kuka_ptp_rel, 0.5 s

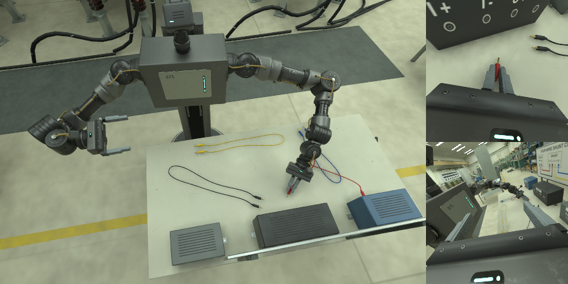R joints 44 52 -3 121 -61 50 -88, 393 -215 1178, -15 99 -7, 98 13 -16, 110. L joints 39 78 -62 103 -22 0 -108, 542 449 821, 65 -40 -65, -52 -85 0, 10. Torso joints 676. Base. Camera 819 74 1828, -49 2 -87, 7 100 -1

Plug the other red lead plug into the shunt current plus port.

R: PTP_REL {A1 0.23, A2 -0.11, A3 -0.26, A4 -0.14, A5 -0.10, A6 -0.11, A7 -0.07}
L: PTP_REL {A1 2.25, A2 4.37, A3 3.28, A4 9.82, A5 -3.58, A6 -15.42, A7 16.17}
L: GRIP(0.0)
